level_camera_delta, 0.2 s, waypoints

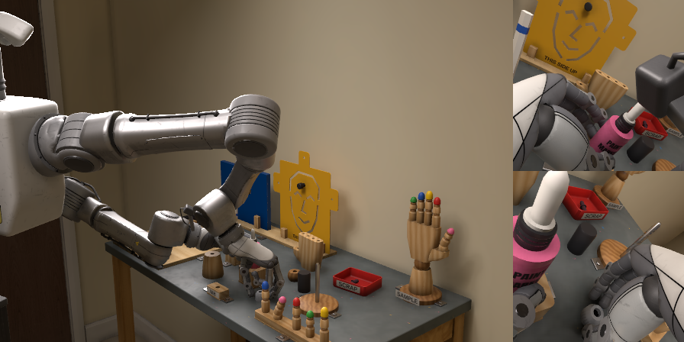R -2 680 1439, 0 100 0, 98 0 -22, 30, tips 15 28 134, 26 75 135, 7 73 135, -11 44 71. L -22 628 1541, 75 43 -51, -56 0 -83, 24, tips 15 -28 134, 28 -67 135, 8 -68 135, -11 -47 60. Base. Camera 1521, 0 25 97, 100 2 0

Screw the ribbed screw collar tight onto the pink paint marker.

R500503500500500500493t501504500i500496500m500495500r500500500 L501500500500500499485t500453478i493524489m498518492r500500500 B500500500
